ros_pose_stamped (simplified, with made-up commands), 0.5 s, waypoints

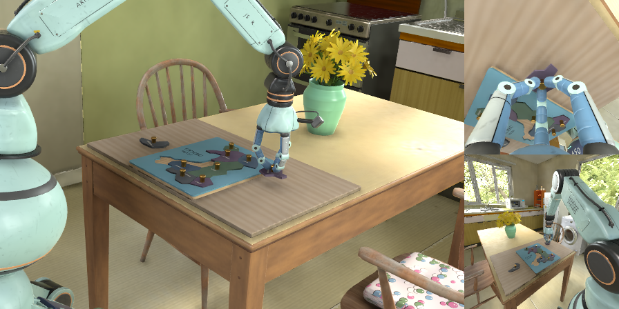R 421 -345 63, 0 0 -100, -100 4 0, 8, tips 0 -11 146, 11 7 146, -11 6 146. Base. Camera -706 -1003 598, 76 53 -37, 59 -81 6
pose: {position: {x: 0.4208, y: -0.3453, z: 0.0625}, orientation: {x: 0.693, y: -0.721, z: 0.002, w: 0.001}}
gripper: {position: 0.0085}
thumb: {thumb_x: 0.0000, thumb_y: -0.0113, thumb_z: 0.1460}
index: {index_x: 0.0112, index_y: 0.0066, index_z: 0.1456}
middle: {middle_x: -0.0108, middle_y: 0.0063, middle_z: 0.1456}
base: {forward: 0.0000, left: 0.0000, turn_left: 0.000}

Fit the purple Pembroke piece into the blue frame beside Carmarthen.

pose: {position: {x: 0.3655, y: -0.1701, z: 0.0769}, orientation: {x: 0.876, y: -0.482, z: 0.002, w: 0.001}}
gripper: {position: 0.0000}
thumb: {thumb_x: 0.0000, thumb_y: 0.0004, thumb_z: 0.1399}
index: {index_x: -0.0037, index_y: -0.0023, index_z: 0.1367}
middle: {middle_x: 0.0039, middle_y: -0.0020, middle_z: 0.1367}
base: {forward: -0.0001, left: 0.0002, turn_left: 0.000}
